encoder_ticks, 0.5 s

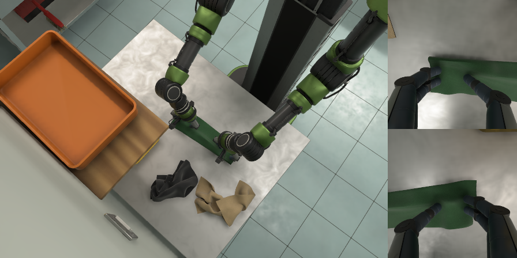R joints -9 3 69 41 -72 82, 440 -95 840, 0 -2 -100, 7 -100 2, 41, tips 0 -29 146, 12 29 147, -12 29 147. L joints -8 -2 74 41 -68 88, 424 106 841, 0 2 -100, 8 -100 -2, 41, tips 0 29 145, 12 -29 146, -12 -28 146. Torso joints 842. Base. Camera 729 210 2141, -21 -19 -96, -66 75 0
1941,2079,2828,2514,1228,2978,41,0,-29,146,12,29,147,-12,29,147,1952,2029,2886,2515,1276,3050,41,0,29,145,12,-29,146,-12,-28,146,842,0,0,2048

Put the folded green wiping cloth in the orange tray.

1939,2081,2822,2512,1231,2976,34,0,-24,146,12,24,147,-12,24,147,1950,2031,2878,2515,1280,3048,35,0,24,145,12,-24,146,-12,-24,146,842,0,0,2048
